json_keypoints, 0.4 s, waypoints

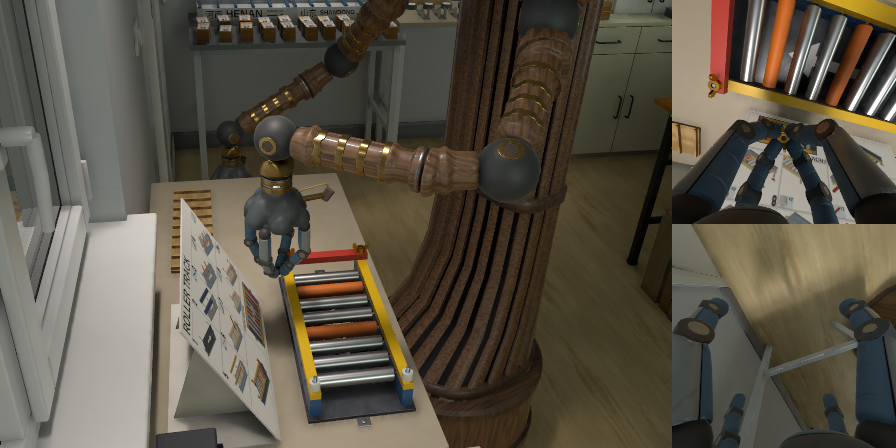R 417 -621 559, 0 0 -100, 0 100 0, 195, tips 0 -110 179, 109 0 179, 0 109 179, -109 0 179. L 702 186 925, 0 -1 -100, -61 79 -1, 13, tips 0 16 178, 16 0 178, 0 -16 178, -16 0 178. Base. Camera 1288 1249 1753, -48 -71 -51, -84 55 3
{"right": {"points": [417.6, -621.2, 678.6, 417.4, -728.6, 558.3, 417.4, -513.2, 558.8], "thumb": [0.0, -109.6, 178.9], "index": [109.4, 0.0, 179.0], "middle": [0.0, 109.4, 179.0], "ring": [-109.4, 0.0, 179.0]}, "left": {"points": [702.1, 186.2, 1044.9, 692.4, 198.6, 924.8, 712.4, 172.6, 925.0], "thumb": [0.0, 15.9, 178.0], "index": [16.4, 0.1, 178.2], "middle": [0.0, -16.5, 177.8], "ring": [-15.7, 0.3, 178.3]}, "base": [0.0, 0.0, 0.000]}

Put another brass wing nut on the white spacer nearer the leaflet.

{"right": {"points": [417.6, -621.2, 678.3, 417.4, -728.8, 558.3, 417.5, -513.4, 558.4]}, "left": {"points": [723.4, 287.4, 1045.6, 715.9, 294.4, 925.6, 730.7, 280.4, 925.6], "thumb": [0.0, 8.1, 173.2], "index": [2.8, 0.1, 170.4], "middle": [0.3, -3.4, 170.7], "ring": [-1.7, -1.8, 170.3]}, "base": [-0.2, -0.5, -0.001]}
